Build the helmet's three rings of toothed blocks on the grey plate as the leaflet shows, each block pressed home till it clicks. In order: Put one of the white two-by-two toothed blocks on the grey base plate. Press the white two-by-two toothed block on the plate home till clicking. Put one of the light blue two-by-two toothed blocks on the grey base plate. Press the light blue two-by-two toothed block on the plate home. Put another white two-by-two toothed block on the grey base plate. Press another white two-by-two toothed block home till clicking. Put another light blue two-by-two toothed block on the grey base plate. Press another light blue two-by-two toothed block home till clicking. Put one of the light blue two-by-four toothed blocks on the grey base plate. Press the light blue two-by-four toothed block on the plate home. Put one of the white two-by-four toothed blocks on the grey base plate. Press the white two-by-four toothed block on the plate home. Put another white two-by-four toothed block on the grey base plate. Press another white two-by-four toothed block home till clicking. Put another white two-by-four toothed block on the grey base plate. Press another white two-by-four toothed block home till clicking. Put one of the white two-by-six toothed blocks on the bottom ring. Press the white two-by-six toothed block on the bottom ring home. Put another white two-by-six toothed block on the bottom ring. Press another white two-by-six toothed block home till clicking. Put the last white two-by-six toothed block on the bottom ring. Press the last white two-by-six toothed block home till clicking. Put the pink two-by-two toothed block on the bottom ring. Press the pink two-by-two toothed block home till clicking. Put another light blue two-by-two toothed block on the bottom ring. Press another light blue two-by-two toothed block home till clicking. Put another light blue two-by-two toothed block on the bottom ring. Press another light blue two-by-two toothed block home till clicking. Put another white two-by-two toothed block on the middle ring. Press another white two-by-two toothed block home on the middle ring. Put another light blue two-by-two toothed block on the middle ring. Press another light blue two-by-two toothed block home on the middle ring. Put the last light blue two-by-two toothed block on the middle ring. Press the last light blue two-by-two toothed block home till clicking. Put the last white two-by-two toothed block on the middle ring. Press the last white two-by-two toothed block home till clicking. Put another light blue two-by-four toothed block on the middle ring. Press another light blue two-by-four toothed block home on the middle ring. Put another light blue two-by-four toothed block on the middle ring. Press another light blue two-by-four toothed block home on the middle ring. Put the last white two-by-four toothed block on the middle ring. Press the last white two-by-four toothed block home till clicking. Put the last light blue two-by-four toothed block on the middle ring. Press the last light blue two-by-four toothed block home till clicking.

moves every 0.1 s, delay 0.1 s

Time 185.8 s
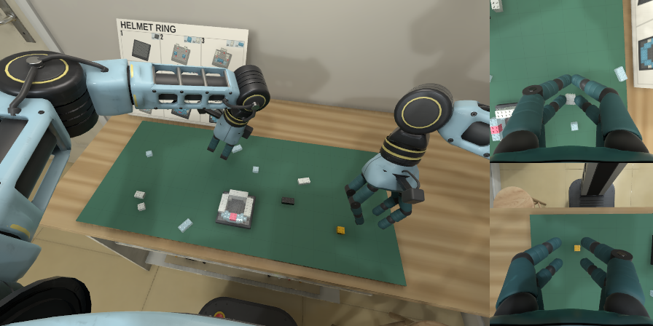C553 R562607296492593463402499519027t519478631i519521631m481522631r481478631e617552259 L484617347464593512529499596000t519507631i519493630m481485631r481513631e433549315 E510553

L531499435498493501500
L528504441499494501500
L523508450499495500500
L516512464499496500500
